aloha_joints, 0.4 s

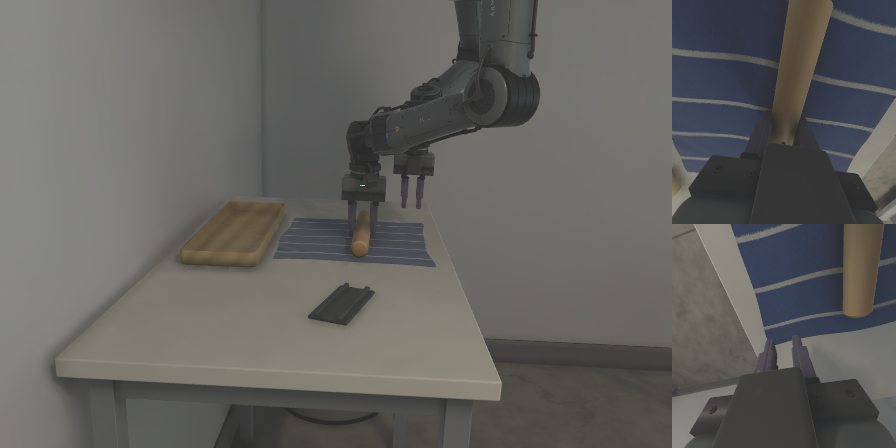R joints -23 36 -47 115 -15 -73 -15, 123 -142 58, 0 0 -100, 100 -8 0, 24. L joints -6 8 -51 88 -1 -78 -39, 240 -6 22, 0 0 -100, -100 3 0, 35. Torso joints 631. Base. Camera 236 1229 374, 5 -96 -26, -100 -6 3
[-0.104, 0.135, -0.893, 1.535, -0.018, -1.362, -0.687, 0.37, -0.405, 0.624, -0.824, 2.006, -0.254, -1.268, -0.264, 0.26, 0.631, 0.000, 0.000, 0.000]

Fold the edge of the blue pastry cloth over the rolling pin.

[-0.101, 0.134, -0.897, 1.530, -0.016, -1.362, -0.686, 0.60, -0.373, 0.655, -0.899, 2.001, -0.217, -1.254, -0.276, 0.26, 0.632, 0.000, 0.000, 0.000]
